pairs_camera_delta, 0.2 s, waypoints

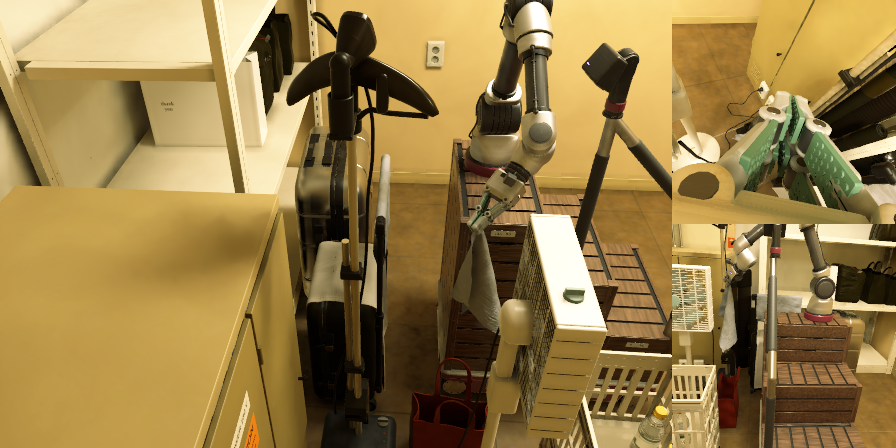R 350 2 1471, -62 78 1, -67 -54 51, 1. Camera 1955, -4 -79 -62

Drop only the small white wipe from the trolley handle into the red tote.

position x=+4 y=+53 z=+17 rotation rx=-4.7 ry=+0.7 rz=-5.5 grip=-1
